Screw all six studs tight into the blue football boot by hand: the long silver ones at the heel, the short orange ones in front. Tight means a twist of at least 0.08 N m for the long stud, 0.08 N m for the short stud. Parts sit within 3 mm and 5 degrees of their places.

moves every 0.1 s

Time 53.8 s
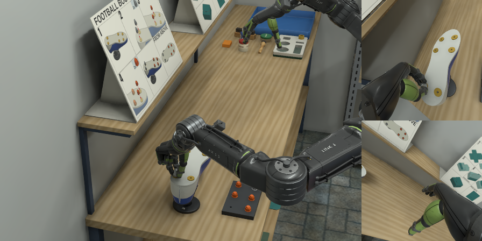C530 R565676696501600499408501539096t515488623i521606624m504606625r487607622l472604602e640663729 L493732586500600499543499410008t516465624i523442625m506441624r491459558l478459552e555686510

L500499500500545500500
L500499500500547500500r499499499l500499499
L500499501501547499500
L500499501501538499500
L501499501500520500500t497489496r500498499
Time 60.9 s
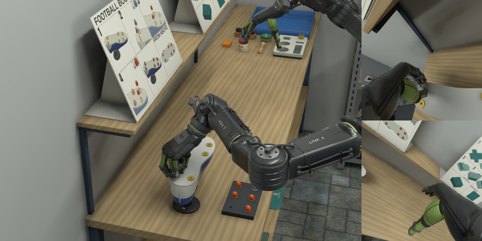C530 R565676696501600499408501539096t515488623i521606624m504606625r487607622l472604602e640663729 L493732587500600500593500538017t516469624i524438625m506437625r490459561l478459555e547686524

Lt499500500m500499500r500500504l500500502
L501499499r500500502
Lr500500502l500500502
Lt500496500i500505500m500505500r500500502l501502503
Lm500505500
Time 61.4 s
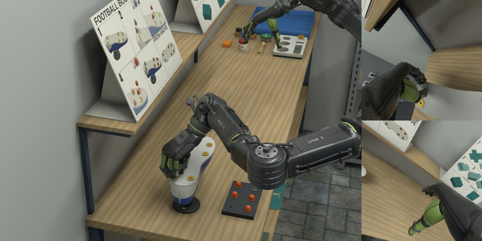C530 R565676696501600499408501539096t515488623i521606624m504606625r487607622l472604602e640663729 L493732586500600500591500541015t515468624i524439626m506439625r490459565l478461559e547686525

Li500505500l501501501
Lt500501500i500506500m500505500
Li500505500m500501500
Li500506500
Lt501492498i499502498m500503498
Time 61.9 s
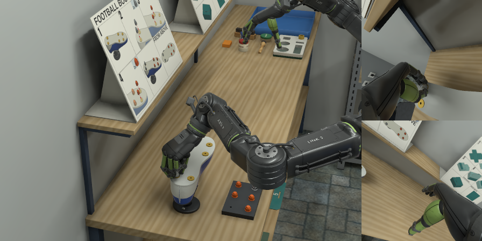C530 R565676696501600499408501539096t515488623i521606624m504606625r487607622l472604602e640663729 L493732586500600500591500541011t515469624i524445626m506441626r490459566l479461559e547686526

Lt502484495i498505497m500506497r500500497l500500498
L502499500500502500500t502483494i498507496m500508496l501500497
L502499499500507500500t501485496
L501499499500515500500t501486496r500500497l501499497
L501499500500526500500m499509496
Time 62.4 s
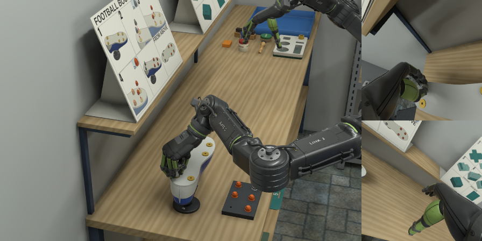C530 R565676696501600499408501539096t515488623i521606624m504606625r487607622l472604602e640663729 L493732586500600499597500525008t516466624i524445625m507442625r490460562l479460556e548686523

L501499500501535499500r500500497l500500498e512495473
L501499500501539499500r500500497l500500498
L501499500500539500500t499484495i498508497l500500498
L501499501500539500500t498483494i497509496r500499497l500499498
L501499501501539500500i497510496l500499498
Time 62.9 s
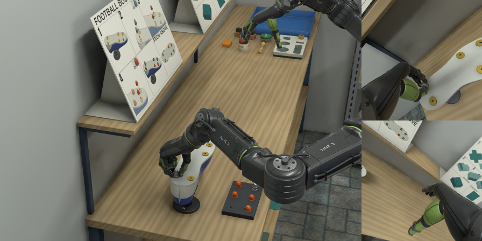C530 R565676695501600499408501539096t515488623i521606624m504606625r487607622l472604602e640663729 L493732586501600499589499454006t518465624i525443625m505444624r491459558l479460553e555684510

L502499502501539500500t496487495i497510496m501505497
L502499503501538500500t495485494r499499499
L502499504501531500500t494484494m501505497r499499499l500499499
L503499503500523501500t494481492i496515494e497501505
L504499503500520500500r500499499
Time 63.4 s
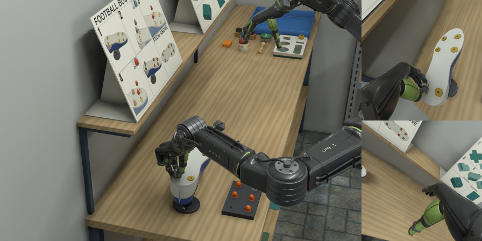C530 R565676695501600499408501539096t515488623i521606624m504606625r487607622l472604602e640663729 L493732586500600500551500414005t519464623i525442625m505446624r490458556l478458551e556685509

L504499503500519499500t493481493
L505499503500519500500
L505499503500519500500
L506499503499520499500t491482492i497514495m501503498
L506499503499520499500
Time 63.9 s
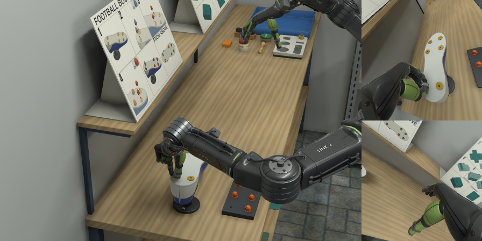C530 R565676696501600499408501539096t515488623i521606624m504606625r487607622l472604602e641663730 L492732586499600500519501402004t521464624i525441626m505448624r490457556l478458551e553687513

L507499503499520499500t488482492i497514495
L508499503499520499500i497513495
L509499502499520499500t498484494m500501499e490498517
L509499500499519499500t510484495i497514495m500506497
L508498498499511499500
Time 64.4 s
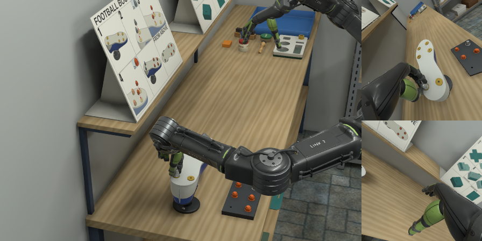C530 R565676696501600499408501539096t515488623i521606624m504606625r487607622l472604602e641663730 L492732587499600501486501401000t505459621i524444625m506447624r490457556l478458551e549687520

hold
L506499498t511484494i497513495
L505499498
L505499498498501499500
hold
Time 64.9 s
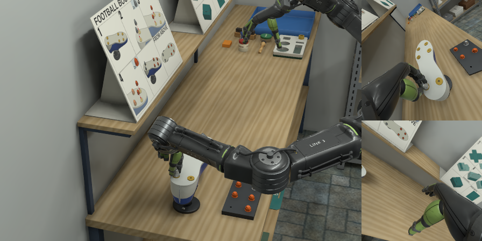C530 R565676696501600499408501539096t515488623i521606624m504606625r487607622l472604602e641663729 L492732587499600501485501401000t506459621i523444626m506447624r490457556l478458551e549687522

L505499498
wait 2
L505496498t510492498i499507497m499502498r500501502l500501501
L506491498499500499500t509505501i500497499m500493500r500502506l501502505
L511482500499496499500t507513503i500491500m500487501r500503507l500501506
L516477502499490499500t508514503i500490500r500501507l500501504
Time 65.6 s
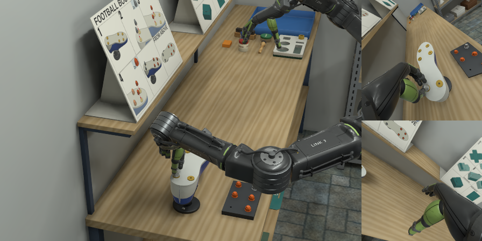C530 R565676696501600499408501539096t515488623i521606624m504606625r487607622l472604602e641663729 L495727587500600501489501401014t512468623i524439625m506439625r490460562l478460556e549686520

L521482505499486500500t508510502
L522490507499483500500t503504500i500497500r500499503l500500502
L522496508499482500500t501500500r500500502
L521499507500482500500
L520501506500482500500t499499500
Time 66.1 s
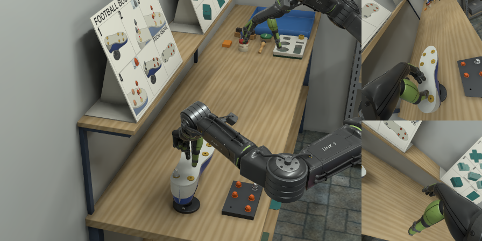C530 R565676696501600499408501539096t515488623i521606624m504606625r487607622l472604602e640663729 L506724591500600500522500402024t516473624i524433625m506434625r490460566l478460558e555683509

L520502506500481500500l501501501
L519502506500481500500
L518504505500482500500e505496493
L517505506501482500500e503496496
L516505506501482500500
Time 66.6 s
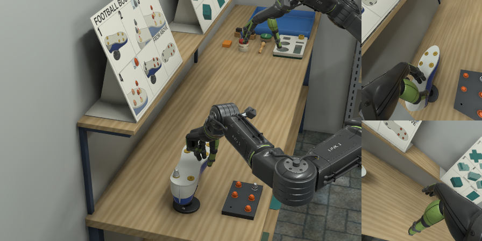C530 R565676696501600499408501539096t515488623i521606624m504606625r487607622l472604602e640663729 L516727594500600500554500416024t515473624i524433625m506434625r490460566l479461559e559682504

L516506505500482500500
L516506504500482500500
L516507505500482500500
L515507505500481500500
L515507505500481500500
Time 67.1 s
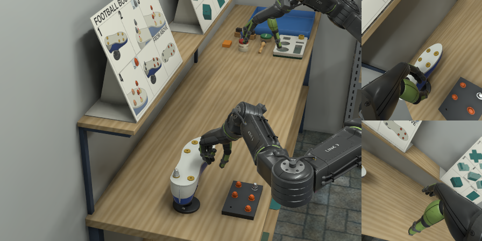C530 R565676696501600499408501539096t515488623i521606624m504606625r487607622l472604602e640663729 L524731597500600500579500439024t515473624i524433625m506434625r490460566l479461559e558683505

L515507505500482500500
L516507505500482500500
L516507505500482500500
L516508505500482500500
L516509506500482500500e488506523
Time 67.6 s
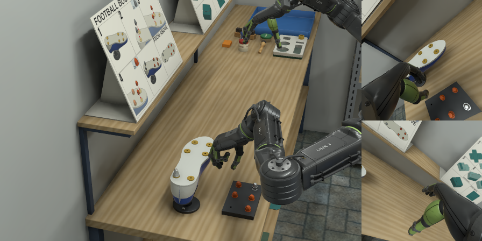C530 R565676696501600499408501539096t515488623i521606624m504606625r487607622l472604602e640663729 L532735600500600500595500470024t515473624i524433625m506434625r490460566l479461559e553688513

L517509506500482500500e488506525
L517508506500482500500e489510525
L518509506500482500500
L520511506499482500500
L522512507500482500500
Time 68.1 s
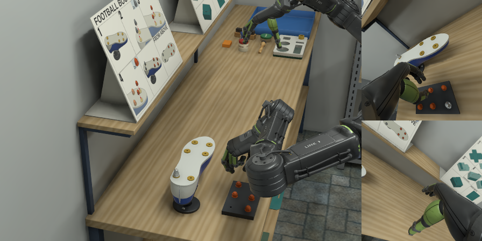C530 R565676696501600499408501539096t515488623i521606624m504606625r487607622l472604602e640663729 L541741603500600500600500504024t515473624i524433625m506434625r490460566l479461559e548694528

L524513507500483500500e494512534
L526516508500487500500e494504535
L526517509500491500500e494500531
L521516506e496498524
L513513503e497495515
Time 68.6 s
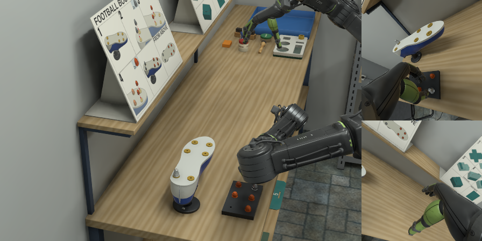C530 R565676696501600499408501539096t515488623i521606624m504606625r487607622l472604602e640663729 L554750607500600500598500521024t515473624i524433625m506434625r490460566l479461559e545697544

L507508501e498495508
L503503500e498494504
Le498493502
hold
hold
